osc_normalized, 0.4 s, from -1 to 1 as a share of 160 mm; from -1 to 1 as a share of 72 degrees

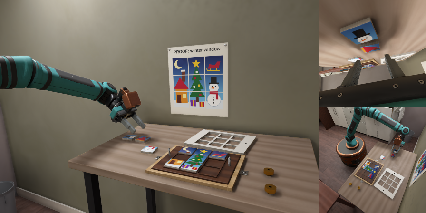R 902 -241 51, -15 -76 -63, 98 -19 0, 57. Camera 93 -699 326, 90 39 -20, 39 -92 -6

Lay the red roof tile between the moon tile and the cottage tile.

[-0.008, -0.033, -0.035, 0.000, 0.000, 0.000, -0.04]
